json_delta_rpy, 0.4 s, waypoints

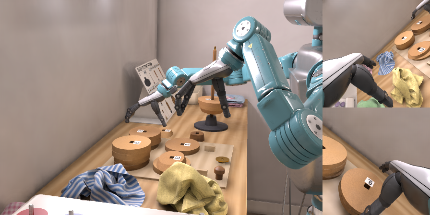R 682 -138 867, 3 18 -98, 100 7 4, 96, tips 15 -28 114, 21 122 114, 4 122 116. L 409 319 1052, 0 0 -100, -100 0 0, 96, tips 15 12 123, 21 -106 124, 4 -106 125. Base. Camera 313 1260 1289, 21 -95 -24, -98 -22 2

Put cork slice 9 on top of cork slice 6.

{"right": {"position": {"x": 0.3, "y": -1.3, "z": -13.3}, "rotation": {"roll": -0.1, "pitch": 0.0, "yaw": 0.0}, "thumb": {"thumb_x": 0.1, "thumb_y": -0.8, "thumb_z": -0.9}, "middle": {"middle_x": 0.0, "middle_y": 0.0, "middle_z": -0.1}}, "left": {"position": {"x": 0.1, "y": 0.2, "z": -0.1}}}
